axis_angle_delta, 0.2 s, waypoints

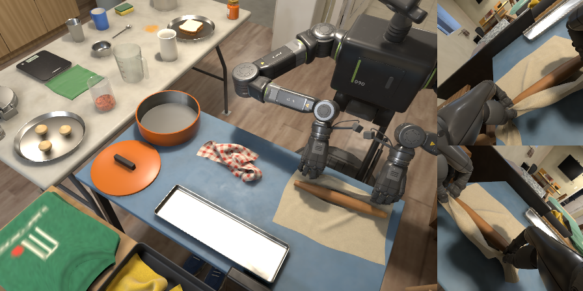R 466 -40 815, 0 0 -100, 96 26 0, 0, tips 16 39 126, 23 49 125, 8 48 126, -13 47 122, -28 49 109. L 447 154 816, 0 0 -100, -99 -13 0, 0, tips 16 -40 125, 18 -53 125, 6 -49 126, -12 -47 122, -27 -49 109. Base. Camera 1164 29 1691, -55 -35 -76, -54 84 0

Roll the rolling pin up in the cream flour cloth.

right position: 3.1 0.4 0.5; rotation: 0.70 -0.38 0.61 0.1; thumb: 0.3 3.8 -1.8; index: -0.4 -1.9 -0.9; middle: -0.3 -1.1 -0.6; ring: 0.0 0.0 0.0
left position: 2.7 0.4 0.5; rotation: -0.18 0.90 0.39 0.1; thumb: 0.3 -3.5 -1.7; index: 0.2 1.7 -0.7; middle: -0.1 1.0 -0.6; ring: 0.0 0.0 0.0; little: 0.0 0.0 0.0
base: 0.0 0.0 0.0
